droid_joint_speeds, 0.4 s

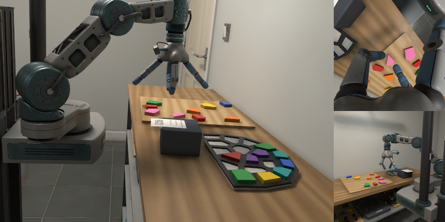R joints 105 -132 37 52 -46 91 -16, 397 88 135, 1 0 -100, 1 100 0, 36, tips 0 -27 158, 124 0 138, 0 27 158, -124 0 138. Torso joints 520. Base. Camera 187 -1038 359, 17 95 -26, 98 -15 9

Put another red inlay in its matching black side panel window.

[-0.70, -0.02, 0.21, -0.19, 0.18, -0.01, 0.58, 0.78, 0.000, 0.000, 0.000, 0.000, 0.000, 0.000, 0.000, 0.000, 0.000, 0.000, 0.000, 0.000, -0.002, 0.000, 0.000, 0.000]
